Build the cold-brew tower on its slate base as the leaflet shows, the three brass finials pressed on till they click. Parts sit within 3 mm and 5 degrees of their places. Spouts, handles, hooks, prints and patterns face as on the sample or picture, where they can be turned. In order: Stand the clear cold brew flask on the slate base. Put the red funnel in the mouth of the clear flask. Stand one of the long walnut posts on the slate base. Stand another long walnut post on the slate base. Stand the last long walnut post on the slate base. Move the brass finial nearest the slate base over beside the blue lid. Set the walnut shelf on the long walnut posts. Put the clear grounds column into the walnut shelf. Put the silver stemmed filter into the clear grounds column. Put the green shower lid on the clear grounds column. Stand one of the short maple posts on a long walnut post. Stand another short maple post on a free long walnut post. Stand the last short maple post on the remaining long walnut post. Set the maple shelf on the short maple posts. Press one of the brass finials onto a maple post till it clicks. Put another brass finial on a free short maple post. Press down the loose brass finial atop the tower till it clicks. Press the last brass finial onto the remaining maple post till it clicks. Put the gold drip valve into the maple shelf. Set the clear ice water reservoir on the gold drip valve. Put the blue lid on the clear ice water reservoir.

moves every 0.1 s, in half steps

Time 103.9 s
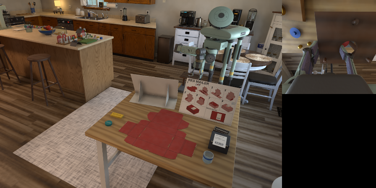C527 R641678701500600500411500545060e605633783

R499500502501500498513
hold
hold
R500500500500500500500
hold
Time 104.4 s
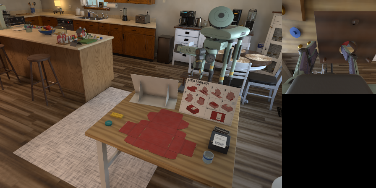C527 R641678701500600500411500545073e605633783

hold
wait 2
R500486500
R502470496
R511456488
R522452476
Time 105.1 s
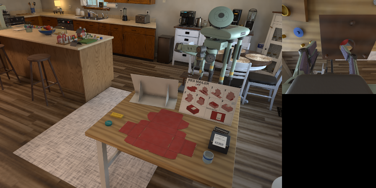C527 R643671700500600500411500545073e606630781

R543466455
R557490436
R565508426
R568518425
R570522424
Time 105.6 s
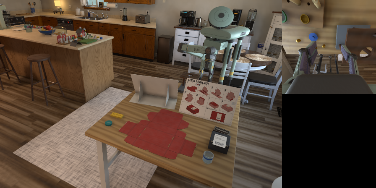C527 R659670681500600501411500545073e611625759

R568522425
R569524423
R568524425
R570524422
R570524422
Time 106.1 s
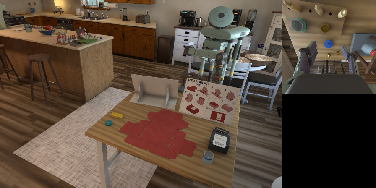C527 R677676660500600501411500545073e622625734

R570524422
R569524423
R568526425
R566532424
R554546438
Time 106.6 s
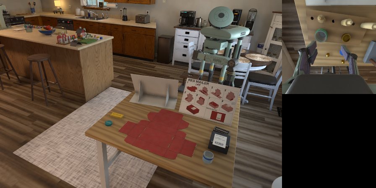C527 R696684640500600501411500545073e639629713

R543558450
R525554470
R509542487
R501528498
R500514500
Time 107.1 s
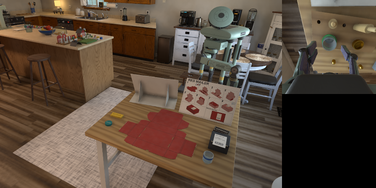C527 R700695635500600500411500545073e646636706

hold
R498500499500498500500
hold
R500500500500500500500
hold
hold
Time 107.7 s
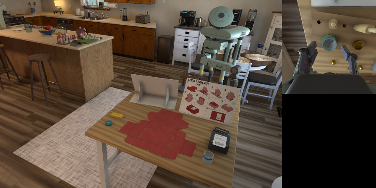C527 R700695634500600500410500544073e645636706

R497516501
R497530501
R498536499
R500534500
R500522500
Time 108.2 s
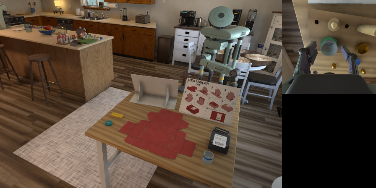C527 R700703634500600500410500544073e645639706

hold
R500500500
R500500500500500500466
hold
R500500500
hold
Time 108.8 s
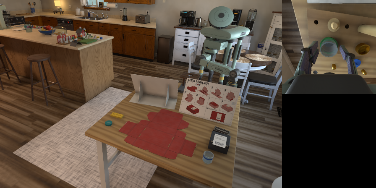C527 R700703634500600500410500544062e645640706

hold
hold
hold
hold
hold
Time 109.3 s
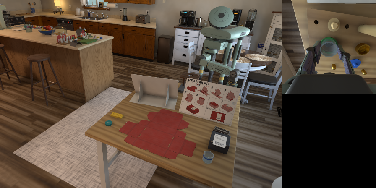C527 R700703634500600500410500544048e645640706

hold
hold
hold
R500484500
R500468500
R500450500
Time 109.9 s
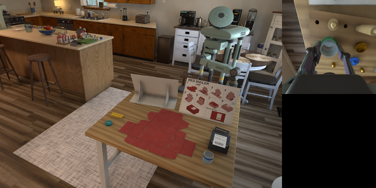C527 R700699634500600500410500544048e645638706

R495438504
R481428519
R465426536
R448436554
R436448563
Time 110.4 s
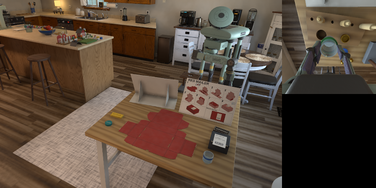C527 R691681644500600499410500544048e638629714

R433460566e441470568
R432466568
R430466571
R430466571
R427466572
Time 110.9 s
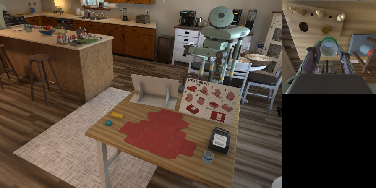C527 R672671663500600499410501544048e622623734

R430466571
R430466571
R430466571
R428466570
R428466570
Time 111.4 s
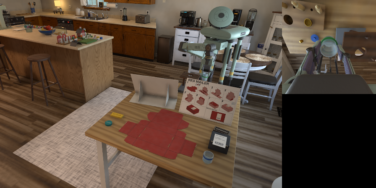C527 R653661682500600499410500544048e612621758

R428466570
R431468569
R428468570
R432474568e500488584
R437492562e508478586
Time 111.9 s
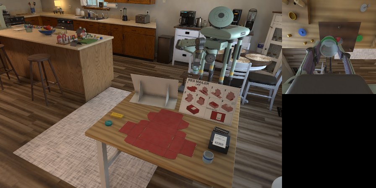C527 R634653701500600500410500544048e609622781

R446510553e504496573
R468526530e498516542
R483534514
R495526504
R499512502
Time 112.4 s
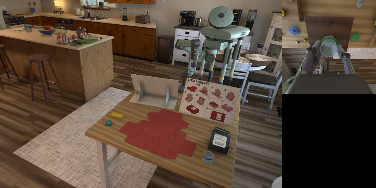C527 R628660707500600500410500544048e609624792

R500504500
hold
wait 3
R500502500
R502506501
R501510503
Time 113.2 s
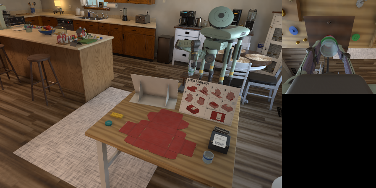C527 R628661708500600500410500544048e609624792

R499510502
R500510500
R500510500
R500510500
R500510500
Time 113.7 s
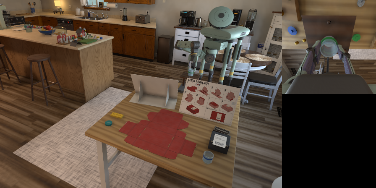C527 R628664708500600500410500544048e608626793

R500510500
R500510500
R500510500
R500510500
R500510500
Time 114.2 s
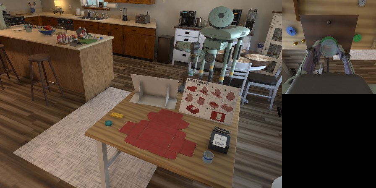C527 R628667708500600500410500544048e608627793

R500510500
R500510500
R500510500
R500510500
R500510500
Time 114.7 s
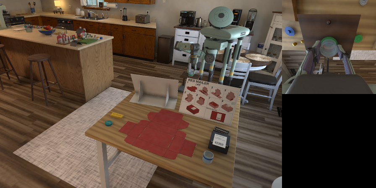C527 R628669708500600500410500544048e607629793

R500510500
R500510500
R500510500
R500510500
R500500500
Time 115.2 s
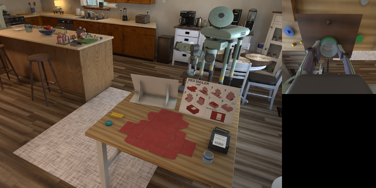C527 R628671708500600500410500544048e607630793

hold
hold
hold
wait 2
R500500500500500500514
hold
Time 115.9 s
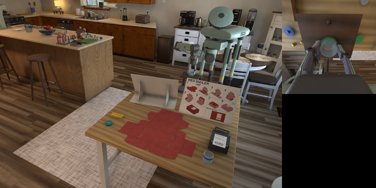C527 R628671708500600500410500544049e607630793

hold
hold
hold
hold
R500486500
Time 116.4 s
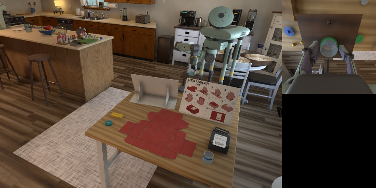C527 R628671708500600500410500544062e607630793

R500470500
R492456498500502500500
R482450495500504500474
R459464487500506500500
R435488477500510500500
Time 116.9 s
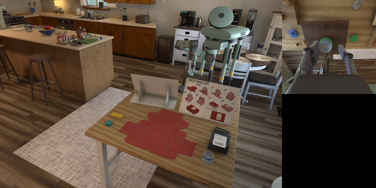C527 R622660706500600500412500548055e608625792

R418514472500516500500
R411528470500520500500
R409536471500522500500
R410538469499524502500
R410540469501524503500
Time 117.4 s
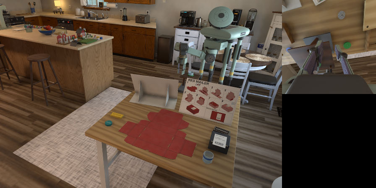C527 R598668698501600500423501564036e607629786

R411540470501524503500
R413546471499524502500
R417554473498524504500
R423566474498522504500
R434574476499520502500
